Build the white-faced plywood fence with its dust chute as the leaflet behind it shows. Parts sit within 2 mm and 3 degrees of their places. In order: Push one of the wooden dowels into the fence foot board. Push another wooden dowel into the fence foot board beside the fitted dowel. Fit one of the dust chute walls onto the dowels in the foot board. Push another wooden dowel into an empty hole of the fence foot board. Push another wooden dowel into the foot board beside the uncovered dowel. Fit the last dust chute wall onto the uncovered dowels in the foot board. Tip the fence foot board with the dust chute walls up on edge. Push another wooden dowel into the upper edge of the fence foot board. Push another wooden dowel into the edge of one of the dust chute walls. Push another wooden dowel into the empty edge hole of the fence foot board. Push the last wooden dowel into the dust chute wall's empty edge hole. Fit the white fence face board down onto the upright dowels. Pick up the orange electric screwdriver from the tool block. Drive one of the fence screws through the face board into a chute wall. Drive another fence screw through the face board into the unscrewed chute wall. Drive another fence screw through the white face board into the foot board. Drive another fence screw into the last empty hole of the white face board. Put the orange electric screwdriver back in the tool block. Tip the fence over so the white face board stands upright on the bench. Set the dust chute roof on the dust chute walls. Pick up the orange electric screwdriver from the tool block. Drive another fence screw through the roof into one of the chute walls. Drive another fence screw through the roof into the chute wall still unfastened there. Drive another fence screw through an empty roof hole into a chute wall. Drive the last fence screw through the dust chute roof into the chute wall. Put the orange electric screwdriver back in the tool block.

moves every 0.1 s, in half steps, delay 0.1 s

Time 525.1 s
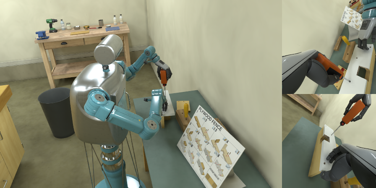C528 R519730611501600501540498592041t515519624i521575625m504574625e494696519 L528693668504600499411504545034t523479624i522429625m504432624e460696704

L500526502
L500528502
hold
hold
hold
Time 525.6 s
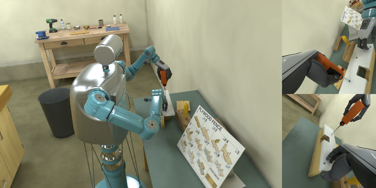C528 R519730611501600502540498592041t515519624i521574626m504574625e494696519 L528694668504600499411504545034t523479624i522429625m504432624e460696704

L500526500
Ri500501500
hold
hold
L500528500
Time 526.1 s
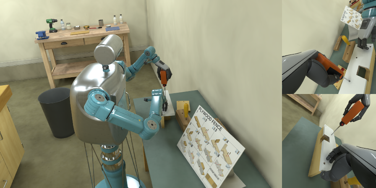C528 R519730611501600501540498592040t515519624i521574625m504574625e494696519 L528694668504600499411504545034t524479624i522429625m504432624e460696704

Rm501500500 L500532500
Ri501501500 L500534500
hold
hold
L502534500
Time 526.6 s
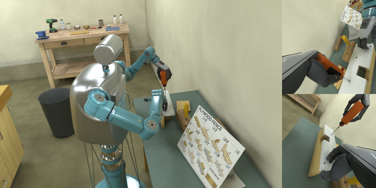C528 R519730611501600501540498592041t515519624i521575625m505574625e494696519 L528694668505600499411504544034t524479624i522429625m504432624e459697703

Ri500500501
hold
L500534502
hold
hold
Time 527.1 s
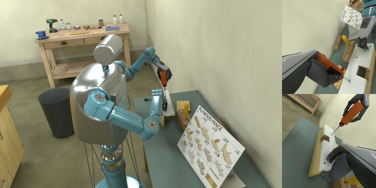C528 R519730611501600501540498592041t515519624i521575625m505574625e494696519 L528695668505600499410504544034t525479624i522429625m504432624e459697703

Ri501499500
L500534500
hold
hold
Rm499500500
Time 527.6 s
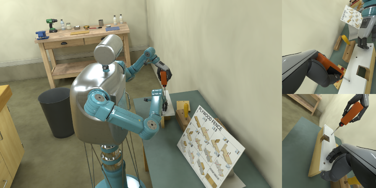C528 R519730611501600501540498592041t515519624i521575625m505574625e494696519 L528695668505600499410504544034t525479624i522429625m504432624e459697703

Ri500499501 L500534500
hold
hold
Ri500499500
hold
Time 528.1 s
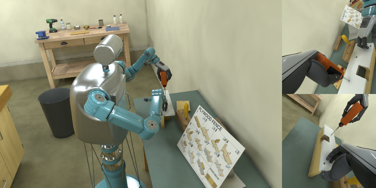C528 R519730611501600502540498592040t515519624i521574626m504574625e494696519 L528696668505600499410504544034t526479624i522429625m504433624e459698703

L500532500
hold
hold
hold
hold
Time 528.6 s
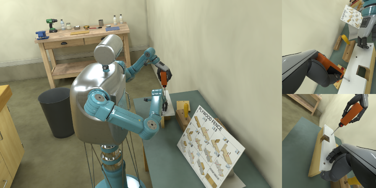C528 R519730611501600502540498592040t515519624i521574625m504574625e494696519 L528696668505600499410504544033t526479624i522428625m504433624e458698703

L500530500
hold
hold
hold
hold
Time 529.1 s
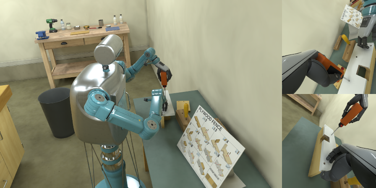C528 R519730611501600502540498592040t515519624i521574625m504574625e494696519 L528696668505600499410504544033t527479623i521428625m504433624e458698703

hold
L500532498
L500536498
hold
Ri501499500
hold
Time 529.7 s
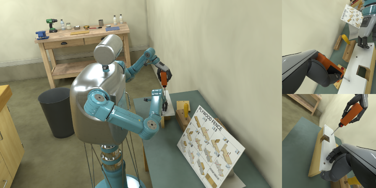C528 R519730611501600501540498592041t515519624i521575625m504574625e494696519 L528696668505600500410505543033t527479623i521429625m504433624e458698703

hold
L502520498t494458483i499530489m501512496
L504506497t493464487i499526492m501510497
L504496497t492467490i499523493m500509498
L502486498t492470491i500522494m500509497
R499514496m501501500 L502480500t494472492i500520494m500509497
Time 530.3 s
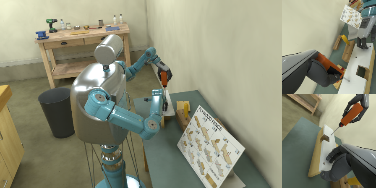C528 R519730612500600501540498592040t515519624i522573625m504574625e494696519 L528695667503600499411503545035t524479624i520428625m504432625e460696704

L502480500t498472492i501519495
Ri500501500 L500484500t500473492i500518495
L500488500t500474493i500517495
Ri499501501 Lt501474493m500509496
Rm499500501 Li500517496
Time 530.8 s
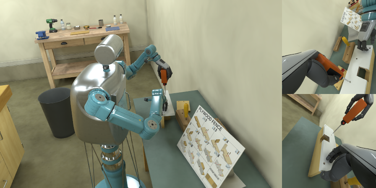C528 R519730612500600501540499592040t515519624i522574625m505575625e494696519 L528691667503600499411503546036t521480624i520428625m504431625e462693705

hold
Lt501475494i500516496m500509497
hold
Ri500502500 Lt501475494
hold
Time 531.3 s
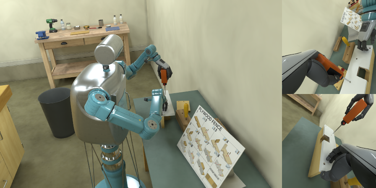C528 R519730612500600501539499592040t515519624i521573625m504574625e494696519 L528691667503600499411503546035t523480624i520428626m504431625e462693705

hold
Ri500503501 Lt502476493
hold
Rm501500500 L502502500
hold
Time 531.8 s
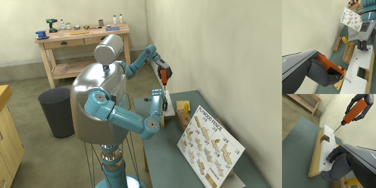C528 R519730612501600501539499592040t515519624i521573625m504575625e494696519 L528691667503600499411503546035t525479624i520428626m504432625e462693705

hold
Ri500504501
Rm499500500
Ri501504500
R501510496 L515496490
R501500496 L536488472
R500490498 L556482455
R500482500i500502501 L569484445e559434513
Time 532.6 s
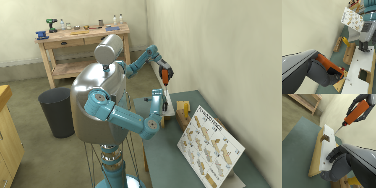C528 R519730611500600500540500592041t515519624i522575625m504575625e495696519 L532691665502600499411502546035t525479624i520428626m504432625e465690707

R500480500i499498500 L574488440498500500500t501476494m500508497e572450495
R500488500 L580494437e586484469
L585500433e597512445
Ri500499500 L588506428
L588512426
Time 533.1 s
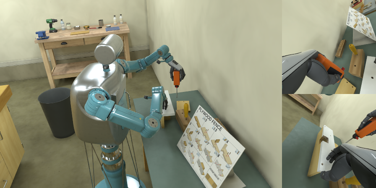C528 R519726611500600499540501592041t515519624i521575625m504575625e496694520 L551689649501600499411502546035t526479624i520428626m503432625e485681702

L588518424
L586522424
L588524426
L588526426
L586526426
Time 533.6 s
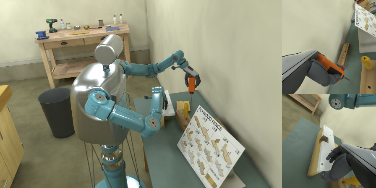C528 R519726611500600499540501592041t515519624i521575626m504575625e496694520 L574694630501600499411501546035t526479624i520428626m503432625e505684681

L586526426
L586526426
L586526426
L577524434500500498500
L562526444
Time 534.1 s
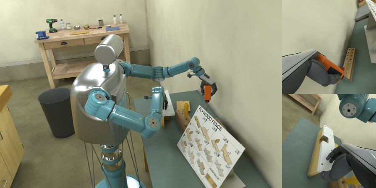C528 R519726611500600499540501592041t515519624i521575626m504575625e496694520 L597702612501600499411501546035t526479624i520428626m503432625e518680658

L537528466
L514530486
L503524495
L502516498
L502506498
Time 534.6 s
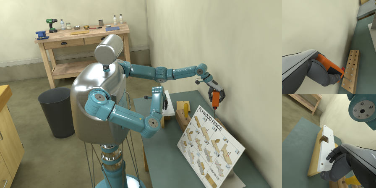C528 R519726611500600499540501592041t515519624i521575626m504575625e496694520 L606710604501600499411502546035t526479624i520428626m503432625e521676646

hold
hold
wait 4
L498496500t501476494
hold
L498496500
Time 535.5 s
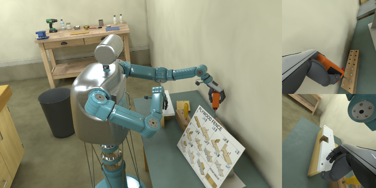C528 R519726611500600499540501592041t515519624i521575626m504575625e496694520 L606711604502600499411502546035t527479624i520428626m503432625e520677646

hold
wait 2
L500500502
L500504502
L501504504
hold
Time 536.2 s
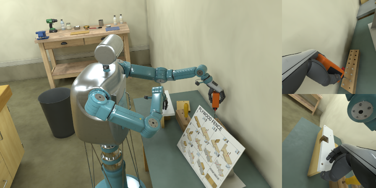C528 R519726611500600499540501592041t515519624i521575626m504575625e496694520 L606711604502600498411502546034t527479624i520428626m503432625e520677646

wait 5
L500500498
L499502496502500500500
hold
L498500498
hold
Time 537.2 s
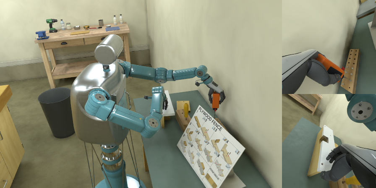C528 R519726611500600499540501592041t515519624i521575626m504575625e496694520 L606712604502600499411502546034t527479624i520428626m503432625e520677646

L500502500
L500502500
L500504498
L500504500
L498508500
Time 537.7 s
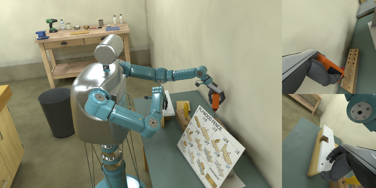C528 R519726611500600499540501592041t515519624i521575626m504575625e496694520 L606713604502600499411502546034t527479624i520428626m503432625e520678646

hold
L500508500
hold
L500504500
L500502500
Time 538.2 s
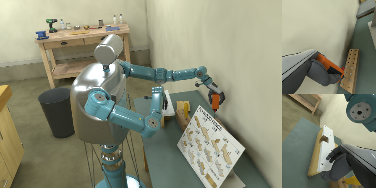C528 R519726611500600499540501592041t515519624i521575626m504575625e496694520 L606713604502600499411502546034t527479624i520428626m503432625e520678646

L500500500
hold
hold
Lt498476494m501507497
hold
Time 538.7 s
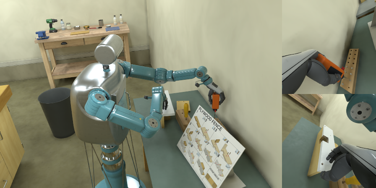C528 R519726611500600499540501592041t515519624i521575626m504575625e496694520 L606713604502600499411502546034t528479624i520428626m503433624e520678646

hold
R500480500 L500488500
R500460500 L500476500
R500452500 L500460500
R498456500 L498452500
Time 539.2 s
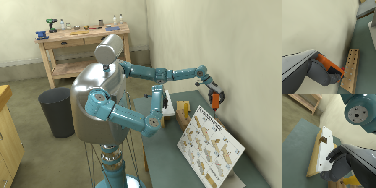C528 R519722611500600499540501592041t515519624i521575626m504575625e497692520 L606711604502600499411502546034t527479624i520428626m504432624e520677646

R500472500 L500444500
L497442496500502500500
L480446485500514500500
L461456471500530500500
R498500500 L448464463500540500500
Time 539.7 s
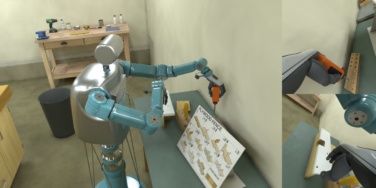C528 R519716611500600499540501592041t515519624i521575626m504575625e498689521 L604698603502600499413502550034t527479624i520428626m504432624e522672646

L443470458500544500500
L441472456500546500500
L441472456500546502500
L445474458500542502500
L454478464500536500500
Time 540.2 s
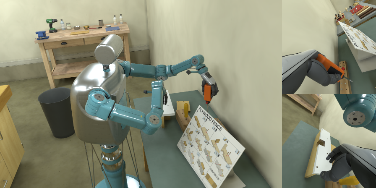C528 R519716611500600499540501592041t515519624i521575626m504575625e498689521 L590690592502600499439502579034t527479624i520428626m504432624e521673647

L473488480500522500500
L489494494
hold
hold
hold
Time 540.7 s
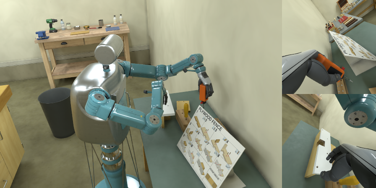C528 R519716611500600499540501592041t515519624i521575626m504575625e498689521 L583687587502600499453502588034t527479624i520428626m504432624e522673646

B499503500
B497511501
B494522501
B491533501
B488542501
B485550502
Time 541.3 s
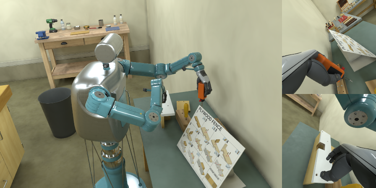C528 R518716620500600500539500592041t515519624i521575626m504575625e497689530 L582688596502600499453501588034t527479624i520428626m504432624e520673655

B484556502
B483560502
B483561502
B483560502
B484557502
